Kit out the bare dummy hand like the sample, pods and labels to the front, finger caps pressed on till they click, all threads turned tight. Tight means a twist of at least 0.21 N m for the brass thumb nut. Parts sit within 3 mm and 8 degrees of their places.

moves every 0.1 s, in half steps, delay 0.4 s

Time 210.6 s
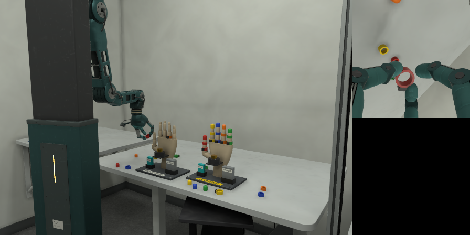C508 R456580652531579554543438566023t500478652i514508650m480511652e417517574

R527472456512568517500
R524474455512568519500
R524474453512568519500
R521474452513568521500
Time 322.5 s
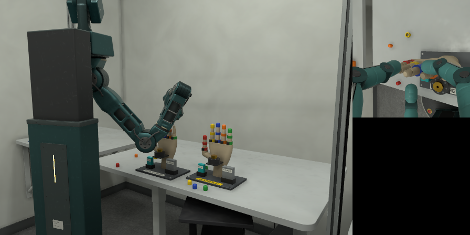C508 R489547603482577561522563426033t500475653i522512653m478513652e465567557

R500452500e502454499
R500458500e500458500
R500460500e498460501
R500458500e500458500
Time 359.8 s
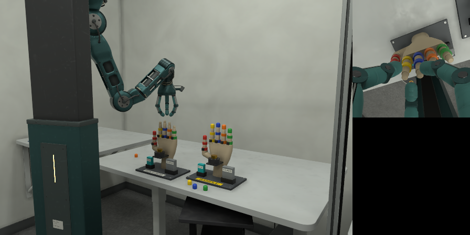C508 R488544611500600504494504400028t500477652i519511652m481511652e437526571

R540568396484564517500
R543570399489564518500
R548574404493564512500
R554578409496562507500
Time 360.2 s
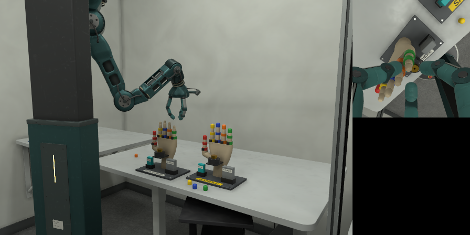C508 R501549593494600500448497415028t500477652i519511652m481511652e440525567

R555582412498556499500
R552586415498550492500
R546590415496544487500
R539590415495538483500
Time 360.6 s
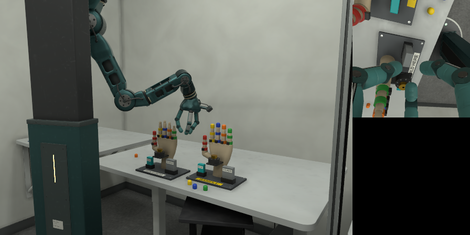C508 R509563573481598498417483447028t500477652i519511652m481511652e443524562

R530590418492534481500
R521586423490530480500
R510576436491524484500
R503564453494516487500
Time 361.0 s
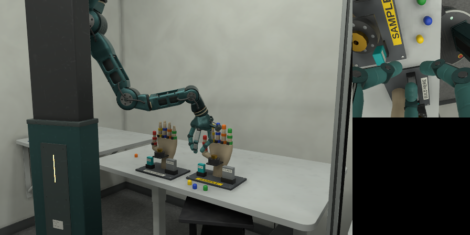C508 R521580555484599504403485482028t500477652i519511652m481511652e447522556

R501544475495508491500
R497528490
hold
R499506502
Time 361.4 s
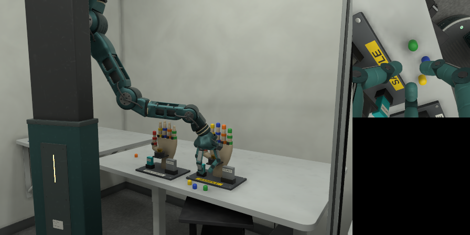C508 R526597539496600502400496504028t500477652i519511652m481511652e448522552

hold
hold
R502508501
R504520501
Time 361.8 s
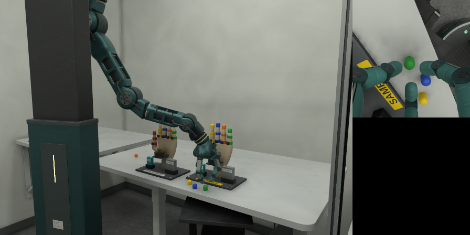C508 R526603536500600500400500508028t500477652i519511652m481511652e449521551

R504530501
R502536501
R500530500
R500518500
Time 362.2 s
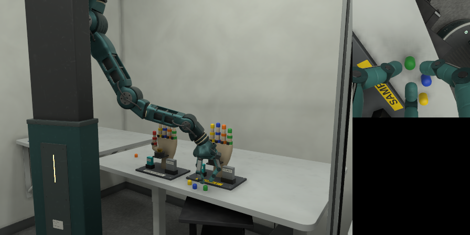C508 R526604536500600500400500508028t500477652i519511652m481511652e449521551

R499508498
hold
hold
Rt500502500i498499500m502499500
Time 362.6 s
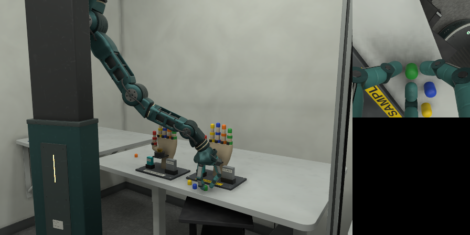C508 R527611536500600500400500508028t500477652i519511652m481511652e455517550

Rt500504500i496498500m503498500
Rm504498500
Rt500504500i496498500m504498500
Rt500504500i496498500m504498500
Rt500504500i496498500m504498500
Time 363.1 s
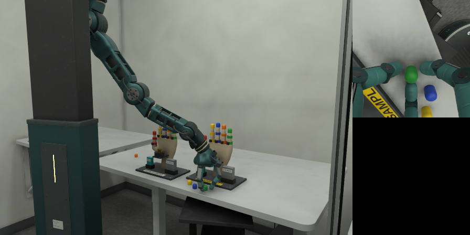C508 R527612536500600500400500508027t500477652i519511652m481511652e456517550

Rt500504500i496498500m504498500
Rt500503499i495497498m504498498
Rt500506496i490494494m509495494
Rt500510494i486492491m514492491
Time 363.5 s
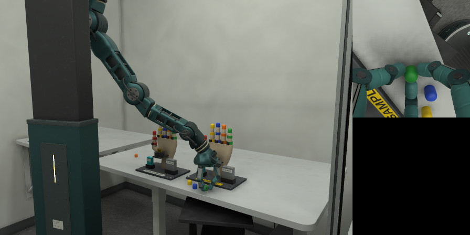C508 R527612536500600500400500508017t500483652i515508652m485508652e456517550

Rm513493493
Rt500509496i488493493
hold
hold
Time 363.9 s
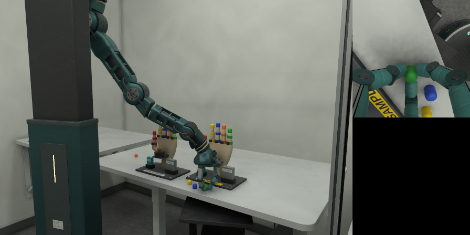C508 R527612536500600500400500508014t500484652i513508653m487508652e456517550

R501494502
R501488502
R497478505502498501500
R491466511507496504500
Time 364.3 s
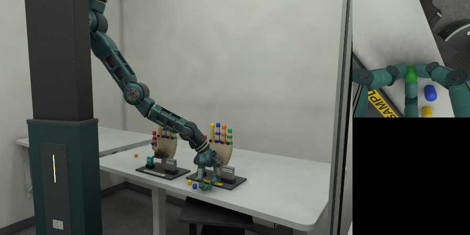C508 R527612536500600500400500508013t500484651i512507652m487507652e456517550

R476450532516490512500
R460438554526480517500
R450424571530470518500
R446416579529462514500
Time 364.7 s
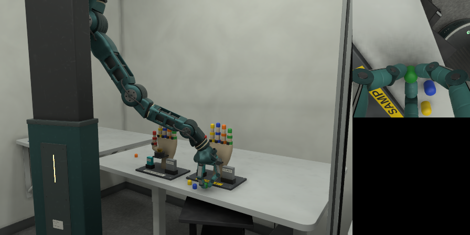C508 R526609537499600501400499507013t500484651i512507652m487507652e454518550

R451410586519454507500
R458408590508450500500
R465410600501450496500
R469416605495450491500
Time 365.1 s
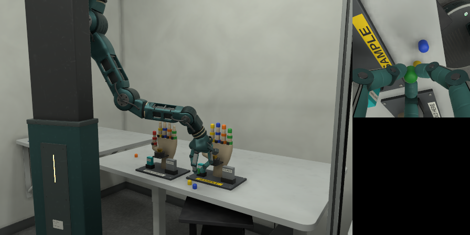C508 R518595548488598517401489490013t500484651i512507652m487507652e446523552

R468418608492450488500
R466414602492452486500
R461414593492454486500
R460416583493456483500
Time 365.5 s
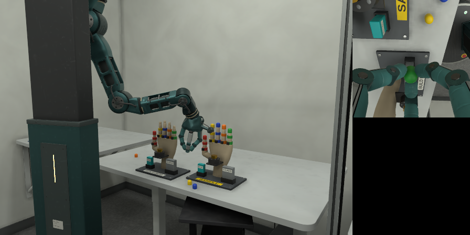C508 R509577567483597515410491457013t500484651i512507652m487507652e438526557

R462430568495464485500
R466448552497470489500
R473472535498478492500
R482494522498486494500
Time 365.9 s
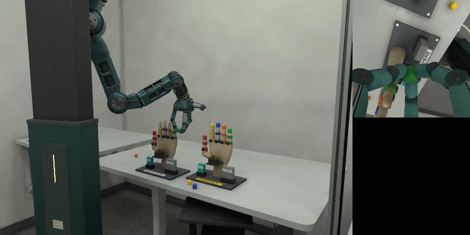C508 R502559587491600504428496430013t500484651i512507652m487507652e435527563

R491512511
R497520503502498499500
R500516500
hold
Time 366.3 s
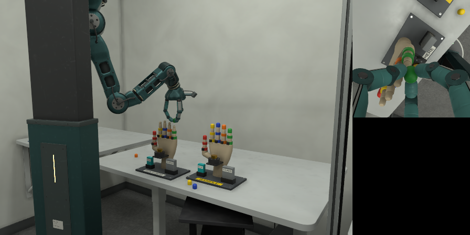C508 R495550596499600500443499418013t500484651i512507652m487507652e433528566

hold
R500500500
Rt500512494i485491490m515490490
R501502502t500520489i475485482m525484482
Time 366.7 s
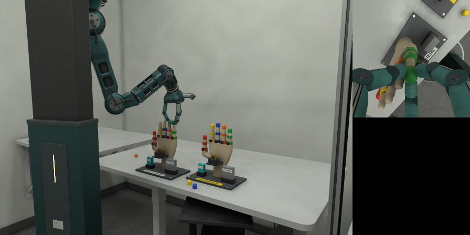C508 R495553597500600500445500417013t500484651i512507652m487507652e430528566

Rt500525485i469482475m530481475
R501510502t500525484i469482474m530481475
R500516500m530481475
R500520500m530481475
R500520500t500524485m530481475
R500520500
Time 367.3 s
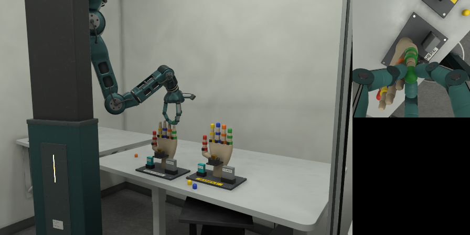C508 R495553597500600500445500417012t500485651i512507651m488507651e430528566

R500520500
R500518500
R500522500498500501500
R500526500
